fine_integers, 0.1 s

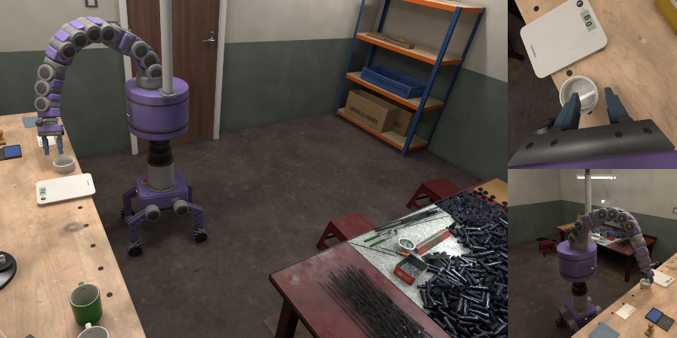R 531 320 340, 3 44 -90, 98 -17 -5, 46. Base. Camera 337 1944 1241, -38 -75 -53, -91 39 10
53062,31964,34023,-21379,-17697,-4487,4556,0,0,0

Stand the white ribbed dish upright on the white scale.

53122,31848,33833,-21380,-17697,-4481,4556,0,4,0
